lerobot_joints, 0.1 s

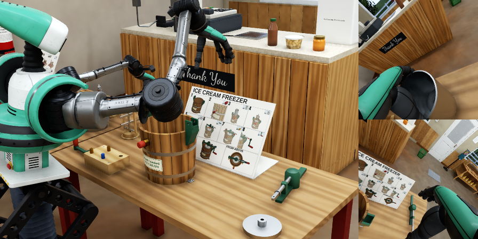R joints 104 51 -54 92 -109 101 -148, 553 -269 482, 0 0 -100, 100 0 0, 96, tips 15 -12 123, 21 106 124, 4 106 125, -13 107 122, -28 104 102. L joints 74 31 -40 40 35 -61 24, 727 417 162, 1 0 -100, -92 -39 -1, 96, tips 17 14 121, 21 -111 121, 3 -107 125, -12 -104 121, -28 -102 104. Torso joints 230. Base. Camera -370 -1384 846, 54 76 -36, 81 -59 -4
{"right_j1.pos": 103.6, "right_j2.pos": 51.3, "right_j3.pos": -53.9, "right_j4.pos": 91.6, "right_j5.pos": -109.0, "right_j6.pos": 100.5, "right_j7.pos": -147.6, "right_grip.pos": 100, "right_thumb_x.pos": 14.9, "right_thumb_y.pos": -12.0, "right_thumb_z.pos": 123.1, "right_index_x.pos": 21.1, "right_index_y.pos": 105.6, "right_index_z.pos": 124.2, "right_middle_x.pos": 3.9, "right_middle_y.pos": 106.3, "right_middle_z.pos": 125.3, "right_ring_x.pos": -12.6, "right_ring_y.pos": 106.7, "right_ring_z.pos": 121.6, "right_little_x.pos": -28.2, "right_little_y.pos": 104.4, "right_little_z.pos": 102.2, "left_j1.pos": 74.3, "left_j2.pos": 31.2, "left_j3.pos": -40.2, "left_j4.pos": 40.3, "left_j5.pos": 35.0, "left_j6.pos": -60.9, "left_j7.pos": 23.5, "left_grip.pos": 100, "left_thumb_x.pos": 16.7, "left_thumb_y.pos": 14.1, "left_thumb_z.pos": 120.9, "left_index_x.pos": 20.8, "left_index_y.pos": -111.0, "left_index_z.pos": 120.6, "left_middle_x.pos": 3.4, "left_middle_y.pos": -107.2, "left_middle_z.pos": 124.7, "left_ring_x.pos": -12.5, "left_ring_y.pos": -104.1, "left_ring_z.pos": 121.4, "left_little_x.pos": -28.2, "left_little_y.pos": -101.8, "left_little_z.pos": 103.7, "t1.pos": 229.5, "forward.pos": 0.0, "left.pos": 0.0, "turn_left.pos": 0.0}

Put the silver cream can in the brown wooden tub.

{"right_j1.pos": 103.7, "right_j2.pos": 51.1, "right_j3.pos": -54.0, "right_j4.pos": 91.4, "right_j5.pos": -109.1, "right_j6.pos": 100.5, "right_j7.pos": -147.6, "right_grip.pos": 100, "right_thumb_x.pos": 14.9, "right_thumb_y.pos": -12.0, "right_thumb_z.pos": 123.1, "right_index_x.pos": 21.1, "right_index_y.pos": 105.6, "right_index_z.pos": 124.3, "right_middle_x.pos": 3.9, "right_middle_y.pos": 106.3, "right_middle_z.pos": 125.3, "right_ring_x.pos": -12.6, "right_ring_y.pos": 106.7, "right_ring_z.pos": 121.6, "right_little_x.pos": -28.2, "right_little_y.pos": 104.3, "right_little_z.pos": 102.2, "left_j1.pos": 74.2, "left_j2.pos": 31.1, "left_j3.pos": -40.3, "left_j4.pos": 40.3, "left_j5.pos": 34.7, "left_j6.pos": -60.7, "left_j7.pos": 23.8, "left_grip.pos": 97, "left_thumb_x.pos": 15.5, "left_thumb_y.pos": -10.1, "left_thumb_z.pos": 124.3, "left_index_x.pos": 20.8, "left_index_y.pos": -85.0, "left_index_z.pos": 126.6, "left_middle_x.pos": 3.8, "left_middle_y.pos": -86.9, "left_middle_z.pos": 125.5, "left_ring_x.pos": -12.5, "left_ring_y.pos": -98.1, "left_ring_z.pos": 122.4, "left_little_x.pos": -27.5, "left_little_y.pos": -100.7, "left_little_z.pos": 104.0, "t1.pos": 229.4, "forward.pos": 0.0, "left.pos": 0.0, "turn_left.pos": 0.0}
